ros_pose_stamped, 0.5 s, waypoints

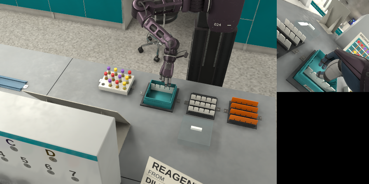R 461 -277 76, 7 -1 -100, 99 -14 7, 14, tips 12 26 105, 20 52 105, 5 52 105, -8 34 54, -18 33 49. Base. Camera 1581 -300 1158, -69 -8 -72, -11 99 -1
pose: {position: {x: 0.4611, y: -0.2773, z: 0.0760}, orientation: {x: 0.755, y: 0.655, z: 0.021, w: 0.026}}
gripper: {position: 0.0139}
thumb: {thumb_x: 0.0124, thumb_y: 0.0258, thumb_z: 0.1049}
index: {index_x: 0.0202, index_y: 0.0523, index_z: 0.1051}
middle: {middle_x: 0.0053, middle_y: 0.0522, middle_z: 0.1051}
ring: {ring_x: -0.0080, ring_y: 0.0340, ring_z: 0.0542}
little: {little_x: -0.0178, little_y: 0.0328, little_z: 0.0495}
base: {forward: 0.0000, left: 0.0000, turn_left: 0.000}

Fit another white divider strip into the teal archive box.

pose: {position: {x: 0.5045, y: -0.1185, z: 0.0739}, orientation: {x: 0.766, y: 0.643, z: 0.002, w: 0.004}}
gripper: {position: 0.0138}
thumb: {thumb_x: 0.0126, thumb_y: 0.0258, thumb_z: 0.1049}
index: {index_x: 0.0202, index_y: 0.0524, index_z: 0.1051}
middle: {middle_x: 0.0053, middle_y: 0.0525, middle_z: 0.1052}
ring: {ring_x: -0.0079, ring_y: 0.0341, ring_z: 0.0554}
little: {little_x: -0.0177, little_y: 0.0329, little_z: 0.0496}
base: {forward: 0.0001, left: -0.0001, turn_left: 0.000}
